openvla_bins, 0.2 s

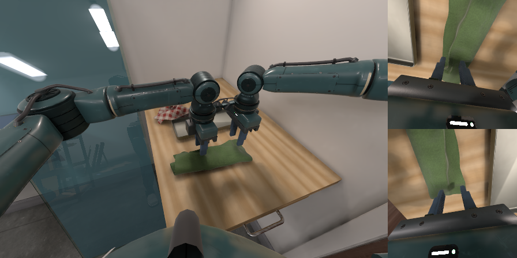R 148 29 526, 0 74 67, -32 -64 70, 38. L 23 58 495, 0 74 67, 32 64 -70, 33. Base. Head -2 42. Camera 1251, 0 -74 -67

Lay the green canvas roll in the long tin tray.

125 128 121 127 129 129 119 124 127 122 127 130 130 104 128 128 128 128 128
